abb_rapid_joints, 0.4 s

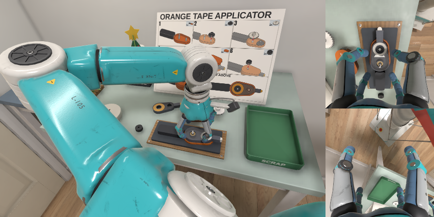R joints 108 21 -68 107 106 -90 19, 286 43 152, 0 0 -100, 0 100 0, 126, tips 0 -73 123, 72 0 123, 0 72 123, -72 0 123. L joints 39 102 -38 131 -84 79 -74, 323 407 51, 0 1 -100, -48 -88 -1, 68, tips 0 41 123, 40 0 123, 0 -41 123, -40 0 123. Torso joints 353. Camera 17 249 465, 55 49 -68, 57 -81 -12
T_ROB_R: MoveAbsJ [108.4,21.3,-68.5,107.0,105.9,-90.0,19.1], vmax, fine, tool0;
T_ROB_R: g_MoveTo 126.1;
T_ROB_R: Set_thumb [0.0,-72.5,123.2];
T_ROB_R: Set_index [72.4,0.0,123.3];
T_ROB_R: Set_middle [0.0,72.4,123.3];
T_ROB_R: Set_ring [-72.4,0.0,123.3];
T_ROB_L: MoveAbsJ [38.9,101.6,-38.5,131.1,-83.6,78.7,-74.3], vmax, fine, tool0;
T_ROB_L: g_MoveTo 68.1;
T_ROB_L: Set_thumb [0.0,41.0,122.8];
T_ROB_L: Set_index [40.5,0.0,123.1];
T_ROB_L: Set_middle [0.0,-40.5,122.9];
T_ROB_L: Set_ring [-40.4,0.0,122.9];
Set_torso [352.6];

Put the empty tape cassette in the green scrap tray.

T_ROB_L: MoveAbsJ [37.2,99.9,-39.8,131.2,-86.9,77.3,-73.4], vmax, fine, tool0;
T_ROB_L: g_MoveTo 68.4;
T_ROB_L: Set_thumb [0.0,40.8,123.3];
T_ROB_L: Set_index [40.8,0.0,123.1];
T_ROB_L: Set_middle [0.0,-40.9,123.0];
T_ROB_L: Set_ring [-40.8,0.0,123.0];
